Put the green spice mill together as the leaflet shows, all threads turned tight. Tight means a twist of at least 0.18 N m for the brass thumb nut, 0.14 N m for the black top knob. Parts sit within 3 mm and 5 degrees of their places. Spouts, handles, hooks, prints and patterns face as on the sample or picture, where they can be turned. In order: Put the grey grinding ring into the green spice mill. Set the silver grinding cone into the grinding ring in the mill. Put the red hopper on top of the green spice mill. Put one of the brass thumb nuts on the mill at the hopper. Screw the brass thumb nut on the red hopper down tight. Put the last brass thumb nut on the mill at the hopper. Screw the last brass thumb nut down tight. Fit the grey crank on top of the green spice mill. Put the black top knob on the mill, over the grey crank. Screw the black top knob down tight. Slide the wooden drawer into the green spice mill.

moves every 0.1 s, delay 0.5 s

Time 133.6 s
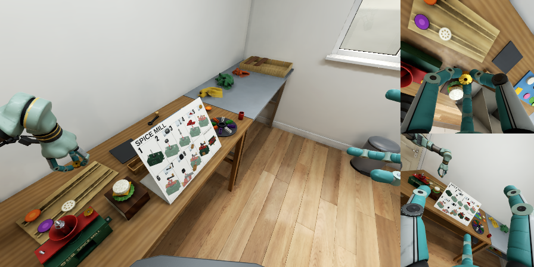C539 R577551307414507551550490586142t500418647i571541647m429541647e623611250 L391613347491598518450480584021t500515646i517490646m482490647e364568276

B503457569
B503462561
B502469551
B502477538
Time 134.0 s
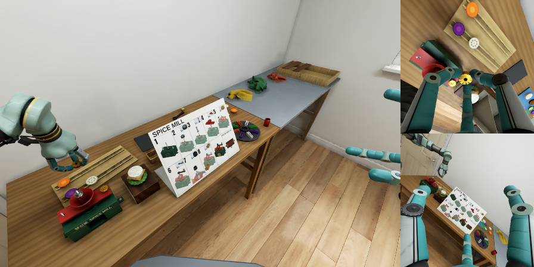C539 R577551307414507551550490586142t500418647i571541647m429541647e622611250 L390613348491598518450480584021t500515646i517490646m482490647e363568276

B501485525
Li494503497m510506495 B500493512
hold
hold
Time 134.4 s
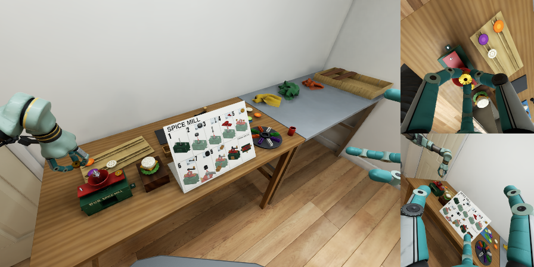C539 R577552307414507550550490586142t500418647i571541647m429541647e621611250 L390613347491598518450480584021t500515646i517490646m482490647e362568275

hold
hold
hold
L503506499504508504500
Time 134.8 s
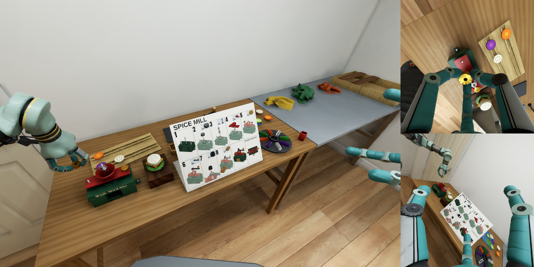C539 R577552306414507550550490586142t500418647i571541647m429541647e621611249 L390613347491598518450480584021t500514646i517490646m482490647e362567275

L502515499506517507500
L501525498502527507500t499494498
L501528500494532503500
L501527501486532497500
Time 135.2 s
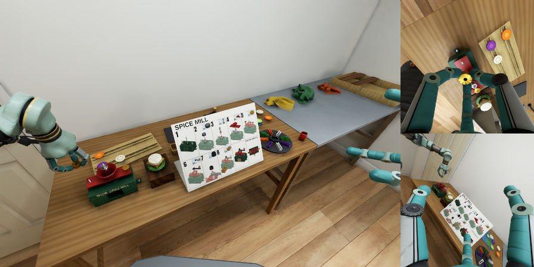C539 R577551306414507551550490586142t500418647i571541647m429541647e622611249 L390613347491598518450480584021t500514646i517490646m482490646e363567275

L501525503481530493500
L501524502483523492500
L501523501488516494500
L500515499495508497500
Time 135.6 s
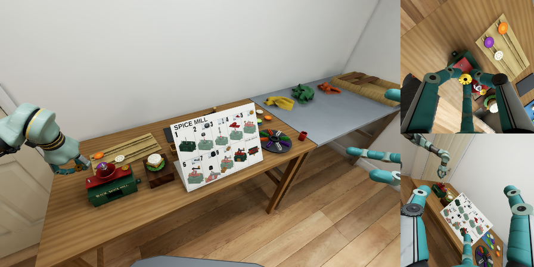C539 R577551306414507551550490586142t500418647i571541647m429541647e622611250 L391620347490597522475476594021t500515647i517490646m482490646e362569273

hold
L500500498500501500500
hold
hold
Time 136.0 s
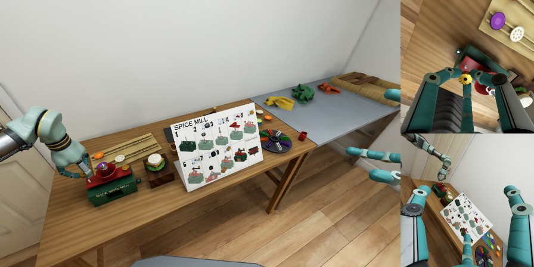C539 R577552307414507551550490586142t500418647i571541647m429541647e622611249 L391630348502600504503496600021t500515647i517490646m482490646e366572279

hold
L500500501
L499502502
L499502502
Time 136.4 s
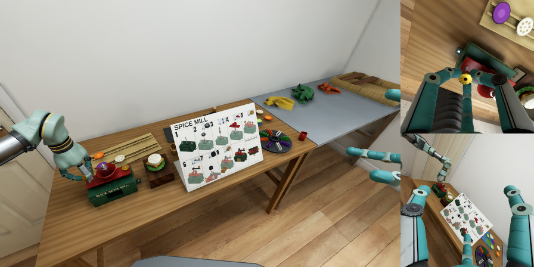C539 R577551306414507551550490586142t500418647i571541647m429541647e622611249 L391632348503600502506498600021t500515647i517490646m482490646e367573280

L499503501
L500503500
L500504499
L500504499
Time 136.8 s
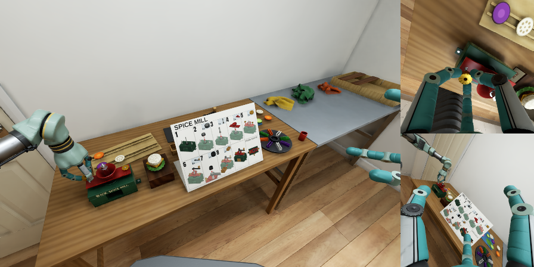C539 R577552306414507551550490586142t500418647i571541647m429541647e622611249 L391632348503600502506498600021t500515647i517490646m482490646e367573280

L500504499
L500504499
L500505499
L500505499
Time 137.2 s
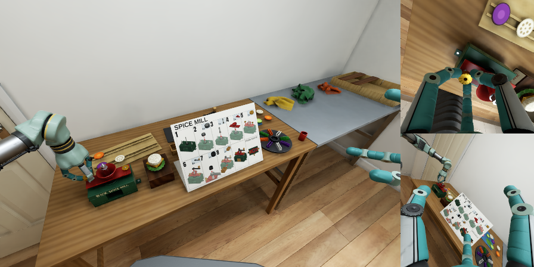C539 R577551306414507551550490586142t500418647i571541647m429541647e622611249 L391634349503600502506498600021t500515647i517490646m482490646e367573281

L500504499
hold
L501500499
hold
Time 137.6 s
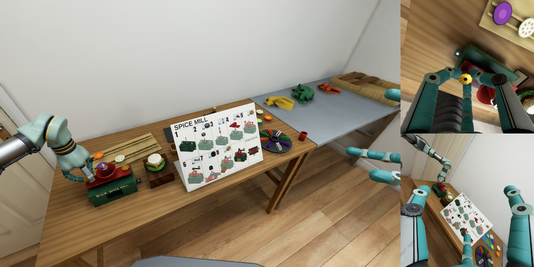C539 R577551306414507551550490586142t500418647i571541647m429541647e622611249 L391636349503600502506498600021t500515647i517490646m482490646e367574281

hold
L500500498500499499500t500497499i496502499m505503498
L501500498500498499500t500501500i499500500m500500501
L501500497500495499500t500502500i501499500m498499500
L501500496500493499500t500503500i502498500m497499500
L501500495500489498500t500503500i503498500m496498500
L501499494500486498500t500511500i507496500m493496500
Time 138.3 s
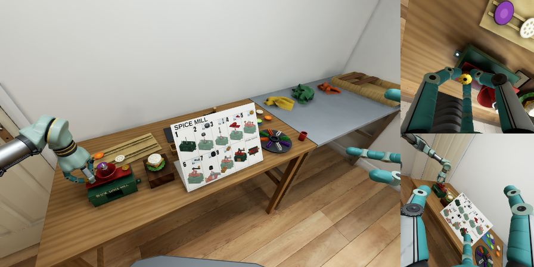C539 R577551307414507551550490586142t500418647i571541647m429541647e622611250 L391637349503600502506498600021t500514647i517490646m483489646e367575281

L502499493500484498500t500521499i514492500m487493500
L502498493500484498500t500522498i514492500m486493500
L502499493500483497500t500513499i509495500m491495500
L502499493500482497500t500503500i503498500m496498500
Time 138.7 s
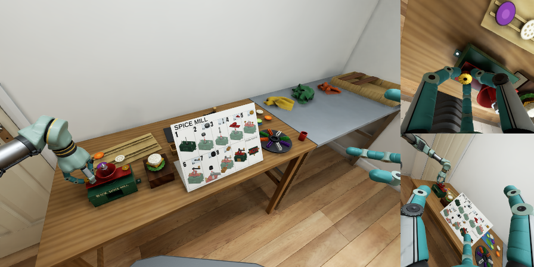C539 R577551306414507551550490586142t500418647i571541647m429541647e622611249 L391637348504600502500498600026t500518647i520488646m481488647e367575279

L501499493499482497500
L503499493500483497500
L511499493500489498500
L520499492
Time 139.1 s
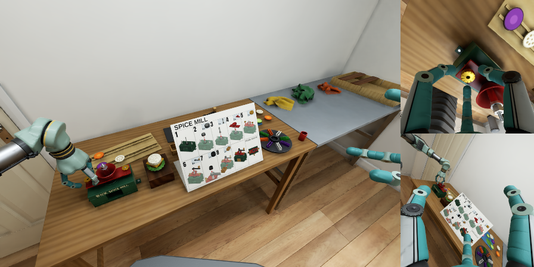C539 R577551306414507551550490586142t500418647i571541647m429541647e622611249 L392637347506600503482498598060t500539646i533481647m468482647e366576277

L523499486
L518499479
L504499474
L492499474
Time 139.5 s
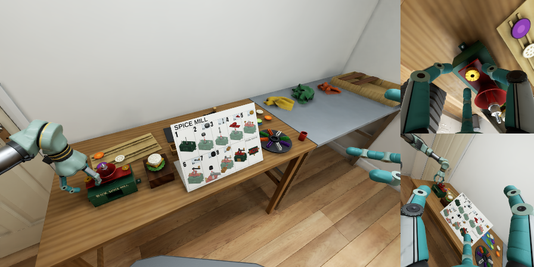C539 R577551306414507551550490586142t500418647i571541647m429541647e622611249 L392637345509599504461500592062t500539646i534480647m466480647e365576275

L479499482t500498500
L471499493
L472500508
L480500520t500505501
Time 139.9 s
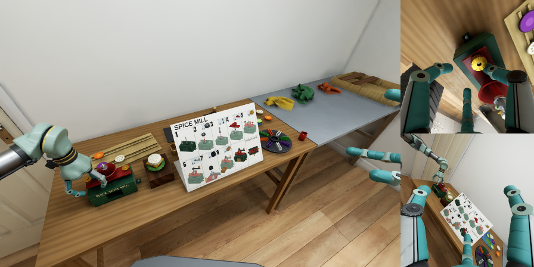C539 R577552306414507551550490586142t500418647i571541647m429541647e622611249 L399638340509599505459499591064t500541647i534480647m466480647e363576272

L494500526t500506501
L508499526500500500500t500507501
L521499517t500507501
L527498505
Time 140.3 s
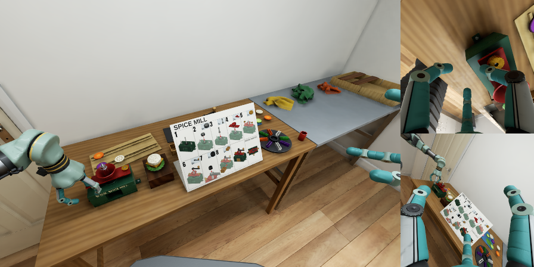C539 R577551307414507551550490586142t500418647i571541647m429541647e622611250 L393637335509599505460499591059t500534646i534480647m466480647e360574268

L524497490t500499500
L516498479
L503498474
L491499475t500498500
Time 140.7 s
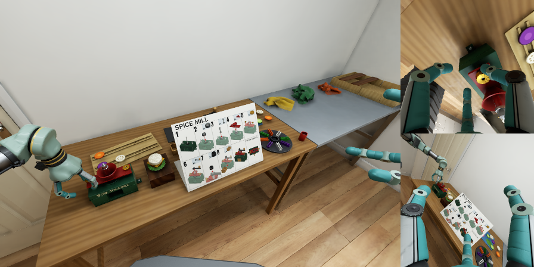C539 R577551307414507551550490586142t500418647i571541647m429541647e623611250 L392638343510599504459500591063t500540647i534480647m466480647e365576274

L479499483t500497499
L471500494
L473500508
L480500519t500505501
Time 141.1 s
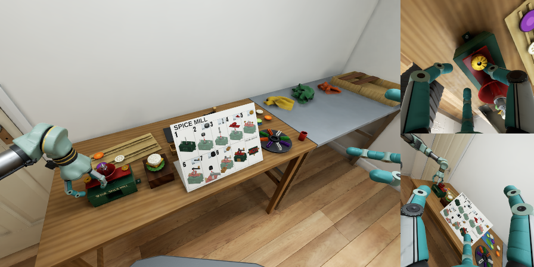C539 R577552306414507551550490586142t500418647i571541647m429541647e622611249 L399638340509599505459500591064t500541647i534480647m466480647e363576272

L494500526t500506502
L508500527t500507502
L521499517t500507501
L527498505
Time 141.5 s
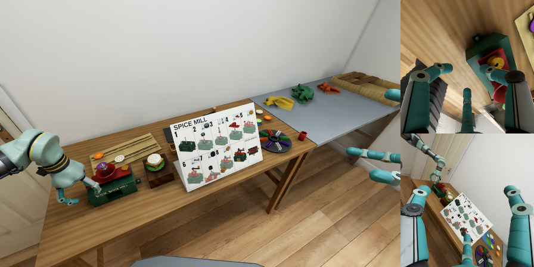C539 R577552307414507551550490586142t500418647i571541647m429541647e622611250 L393637335509599504459500591059t500534645i534480647m466480647e360574268

L524497490t500501500
L516498480t500498500
L503499474t500497500
L491499475
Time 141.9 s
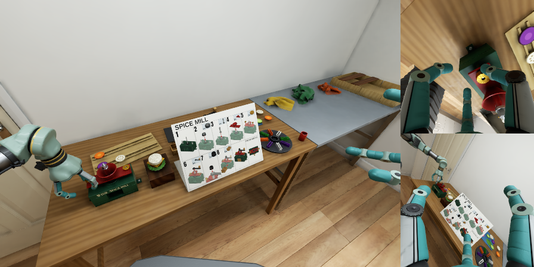C539 R577551307414507551550490586142t500418647i571541647m429541647e623611250 L392638343510599504459500591063t500540647i534480647m466480647e365577274

L479499483t500496499
L471500493
L473500508
L480501519t500505501
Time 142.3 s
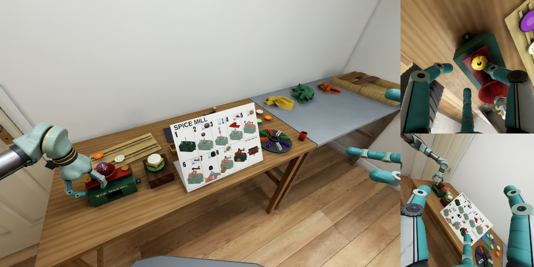C539 R577552306414507551550490586142t500418647i571541647m429541647e622611249 L399638340509599505459500591064t500542647i534480647m466480647e363577272

L494500526
L506499527t500508502
L511499518
L509498509t500504501
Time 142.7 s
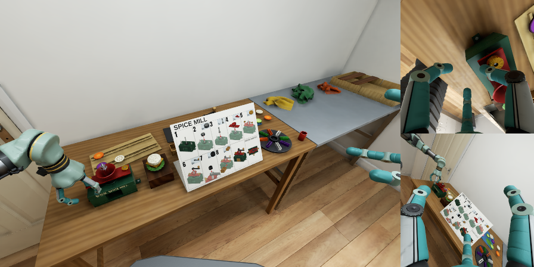C539 R577552307414507551550490586142t500418647i571541647m429541647e622611250 L393637335509599505459500591059t500534645i534480647m466480647e360574268

Lt500499500
hold
hold
hold
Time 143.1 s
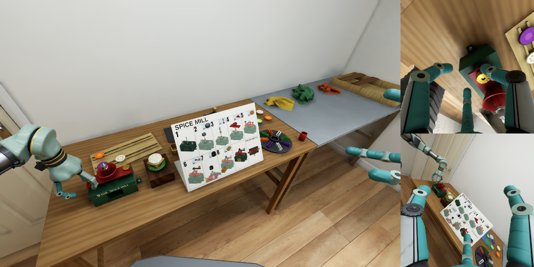C539 R577551307414507551550490586142t500418647i571541647m429541647e623611250 L391638342510599504459500591062t500539646i534480647m466480647e364576272

Lt500499500
L500499500
L499499499
L499499499
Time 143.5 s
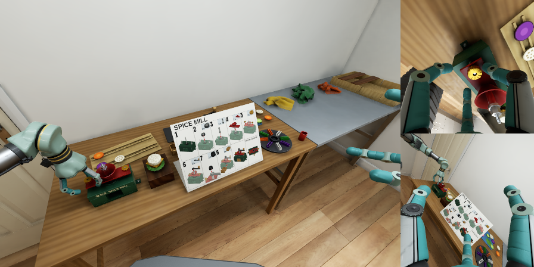C539 R577551306414507551550490586142t500418647i571541647m429541647e622611249 L393638344509599504459500591063t500540647i534480647m466480647e364577274

hold
hold
hold
hold
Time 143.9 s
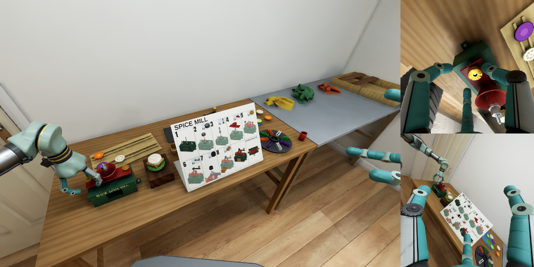C539 R577552307414507551550490586142t500418647i571541647m429541647e622611249 L393638344510599504459500591063t500539647i534480647m466480647e365577274

L510499498
L519499495
L523499488
L517498480
L504498474t500499499
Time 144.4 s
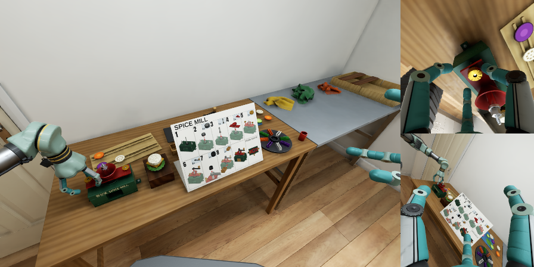C539 R577551306414507551550490586142t500418647i571541647m429541647e622611249 L392638344510599504459500591062t500539647i534480647m466480647e365577274

L492498474t500498499
L479499481t500497499
L470499492
L471500507
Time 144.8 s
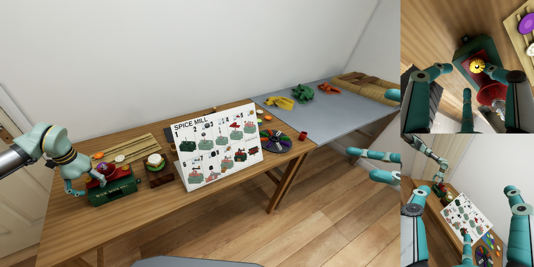C539 R577552306414507551550490586142t500418647i571541647m429541647e622611249 L399638341509599505459500591064t500541647i534480647m466480647e364577274

L479501519t500505501
L494501526t500506501
L508499526t500507501
L521498517t500505501
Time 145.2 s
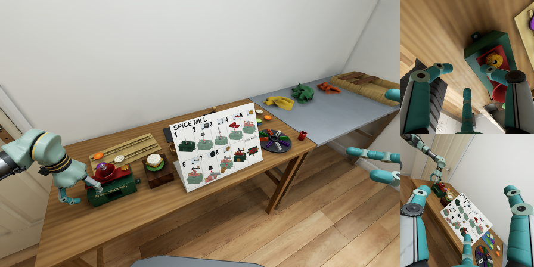C539 R577552306414507551550490586142t500418647i571541647m429541647e621611250 L394637335509599504460500592059t500534645i534480647m466480647e360574268

L526498504
L523498489t500499500
L516498479t500498500
L503498475t500498500
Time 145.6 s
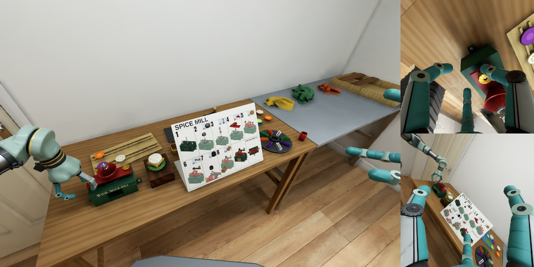C539 R577551307414507551550490586142t500418647i571541647m429541647e623611250 L391638342510599504459500591063t500539646i534480647m466480647e364576272

L491499475
L479500483t500497500
L470500492
L472500508
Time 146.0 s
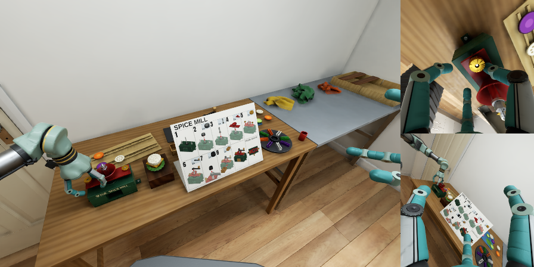C539 R577552306414507551550490586142t500418647i571541647m429541647e622611249 L398638342509599504459500591064t500541647i534480647m466480647e365577274

L478500518t500505501
L488500518t500507501
Lt500508501
hold
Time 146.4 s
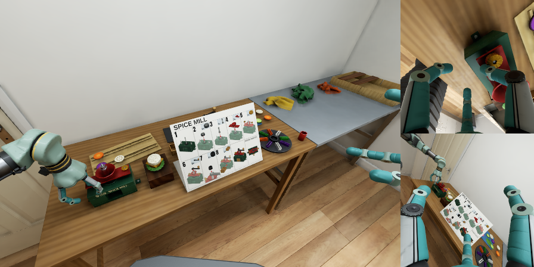C539 R577552306414507551550490586142t500418647i571541647m429541647e621611250 L394638335509599504460500592059t500534646i534480647m466480647e360574268

Lt500501500
L500498497t500499500
Lt500498500
hold
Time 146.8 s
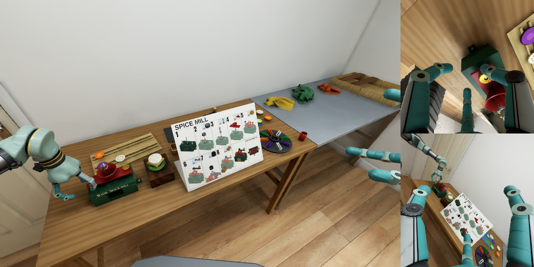C539 R577551307414507551550490586142t500418647i571541647m429541647e623611250 L390638340510599504459500591062t500538647i534480647m466480647e363575270

hold
L500499499
hold
hold
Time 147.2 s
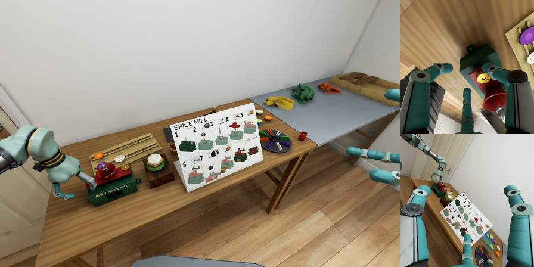C539 R577551306414507551550490586142t500418647i571541647m429541647e622611250 L389638340509599504459500591063t500540647i534480647m466480647e362575270

hold
hold
hold
L501499500
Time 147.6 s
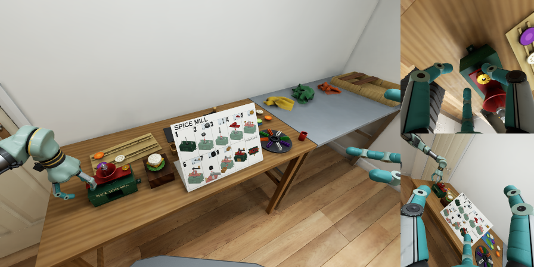C539 R577552307414507551550490586142t500418647i571541647m429541647e622611249 L389638340510599504459500591063t500539647i534480647m466480647e362575270

L503499502
L505499503
L506499503
L506499503
L507499503
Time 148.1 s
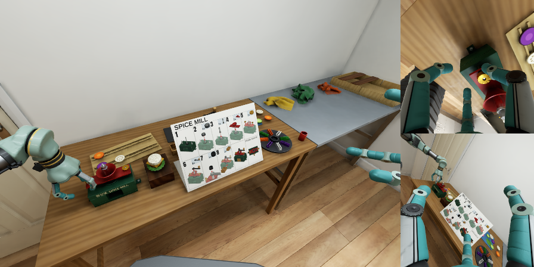C539 R577551307414507551550490586142t500418647i571541647m429541647e622611249 L389638340510599504459500591063t500539647i534480647m466480647e362575270

L507499504
L508499504
L509499503
L510499501t500498499
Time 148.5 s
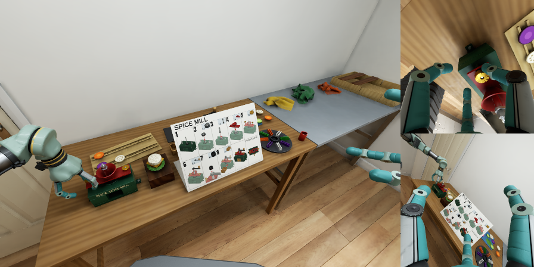C539 R577551307414507551550490586142t500418647i571541647m429541647e622611249 L391638341509599504459500591063t500540647i534480647m466480647e363576271

L509499499t500497499
L509499498
L508499496t500495499
L508499495
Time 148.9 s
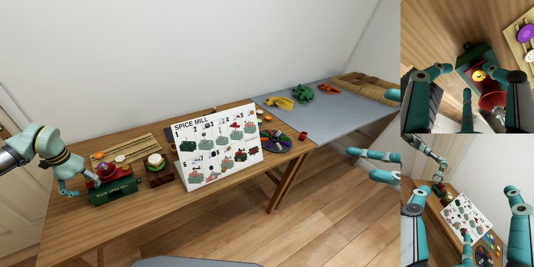C539 R577551307414507551550490586142t500418647i571541647m429541647e622611249 L393638343509599505459500591063t500541647i534480647m466480647e364576273

L506499494t500495499
L506499493t500494499
L505498492t500493499
L504498491
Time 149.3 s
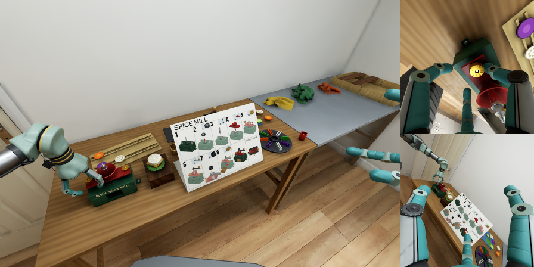C539 R577551306414507551550490586142t500418647i571541647m429541647e622611249 L395638343509599505459500591064t500541647i534480647m466480647e365577274

L502498490t500492499
L500499489
L498499489
L496499489t500494499
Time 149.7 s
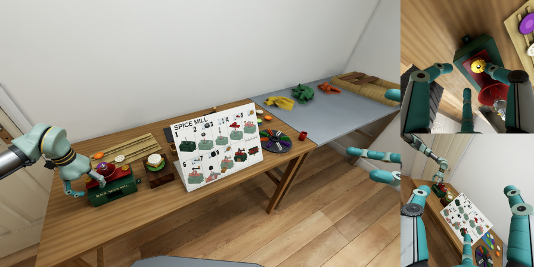C539 R577551306414507551550490586142t500418647i571541647m429541647e622611249 L398638341510599505459499591064t500542647i534480647m466480647e364577273

L494499490
L493500492t500500501
L492500493t500502501
L492500494t500504501
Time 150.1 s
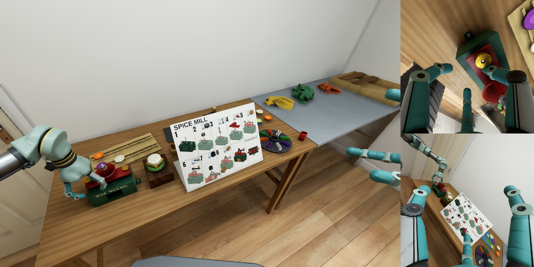C539 R577552306414507551550490586142t500418647i571541647m429541647e622611249 L399638339510599505460500592061t500537646i534480647m466480647e363577272

L491500495t500506501
L491500497t500508501
L490500498t500509501
L490500499t500510501
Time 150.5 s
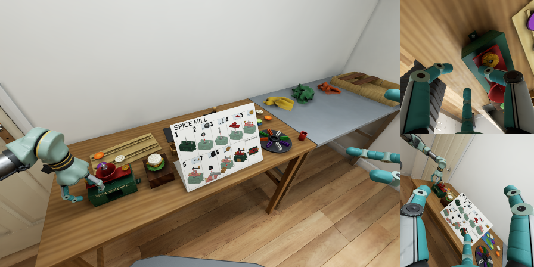C539 R577552306414507551550490586142t500418647i571541647m429541647e622611250 L398638337510599505460500592057t500532646i534480647m466480647e362576270

L489500501t500511502
L490500503t500512502
L490500505t500512502
L492500507t500513502
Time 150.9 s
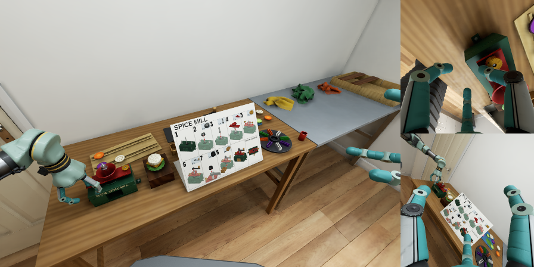C539 R577552307414507551550490586142t500418647i571541647m429541647e622611250 L396638335510599504460500591058t500533645i534480647m466480647e361575269

L493499508t500514502
L496499509t500515502
L498499509
L500498508
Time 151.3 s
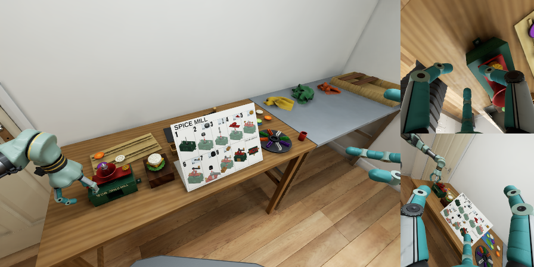C539 R577552307414507551550490586142t500418647i571541647m429541647e622611250 L393638336510599504459500591059t500534645i534480647m466480647e361574268

L501498506t500503500
L501499505t500499500
L501499505t500494500
L502499505t500492499
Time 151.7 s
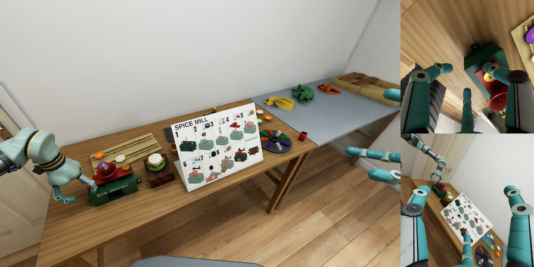C539 R577551307414507551550490586142t500418647i571541647m429541647e623611250 L391638338509599504459500591067t500546647i534480647m466480647e362575269

L504499505t500492499
L505499505t500493499
L506499504t500494499
L508499502t500495499
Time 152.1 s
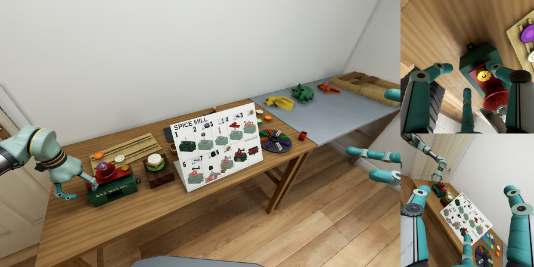C539 R577551306414507551550490586142t500418647i571541647m429541647e622611249 L391638340509599505459500591067t500547647i534480647m466480647e362575271

L509499501t500495499
L510498500
L509498498
L509498496
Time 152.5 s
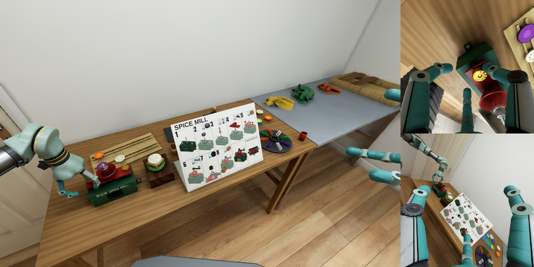C539 R577551307414507551550490586142t500418647i571541647m429541647e622611249 L392638342509599505459500591063t500540647i534480647m466480647e364576273

L509499495
L508499494t500494499
L507499493t500493499
L506499491
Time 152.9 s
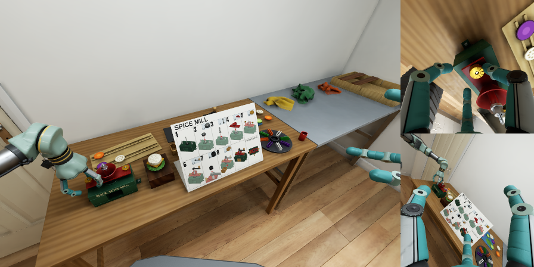C539 R577551306414507551550490586142t500418647i571541647m429541647e622611249 L394638343509599505459500591063t500540647i534480647m466480647e365577274

L505499490
L502499489t500492499
L500499489
L498499489
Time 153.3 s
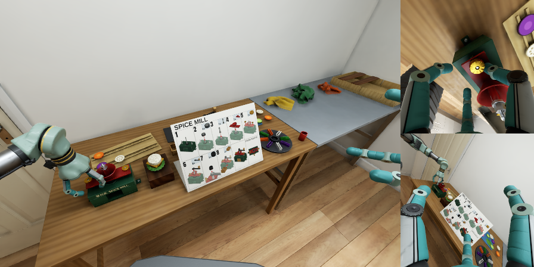C539 R577551306414507551550490586142t500418647i571541647m429541647e622611249 L397638342509599505459499591064t500541647i534480647m466480647e365577274

L496499490
L495499491
L493499492t500501500
L492500492t500503501
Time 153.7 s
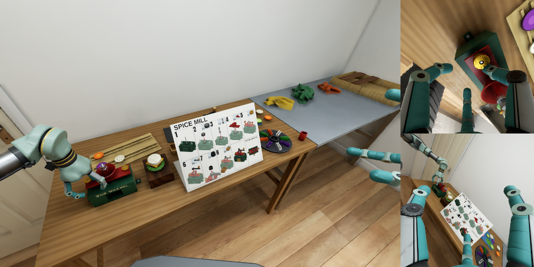C539 R577552306414507551550490586142t500418647i571541647m429541647e622611249 L399638340510599505460500592061t500538647i534480647m466480647e364577272

L491500493t500505501
L490500494t500506501
L489500496t500507501
L489500498t500509501
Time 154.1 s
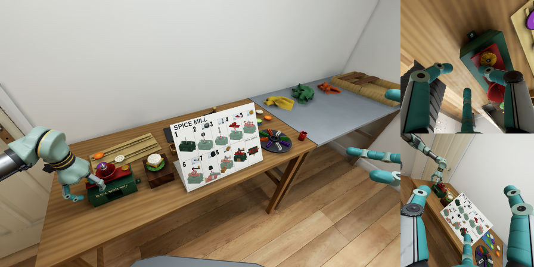C539 R577552306414507551550490586142t500418647i571541647m429541647e622611250 L398638338510599505460500592058t500532646i534480647m466480647e362576271

L490500499t500509501
L490500501t500511502
L490500502t500512502
L489500504t500513502
